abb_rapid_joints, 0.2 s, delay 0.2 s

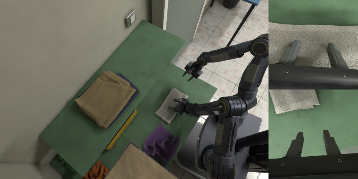R joints 33 16 14 119 -12 30 -86, 410 -299 903, 24 21 -95, 94 -31 17, 40. L joints -70 70 -25 115 49 -25 -3, 424 -100 812, 69 -14 -71, -19 -98 0, 58. Torso joints 501. Base. Camera 374 346 2070, 26 -31 -91, -88 -47 -10
T_ROB_R: MoveAbsJ [32.9,16.1,14.0,118.5,-12.2,30.5,-85.9], vmax, fine, tool0;
T_ROB_R: g_MoveTo 39.9;
T_ROB_L: MoveAbsJ [-70.4,69.9,-25.3,114.9,48.8,-25.2,-3.3], vmax, fine, tool0;
T_ROB_L: g_MoveTo 58.3;
Set_torso [501.4];
Set_base [0.0,0.0,0.0];

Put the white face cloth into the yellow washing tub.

T_ROB_L: MoveAbsJ [-69.0,71.6,-24.0,114.4,47.5,-26.9,-2.1], vmax, fine, tool0;
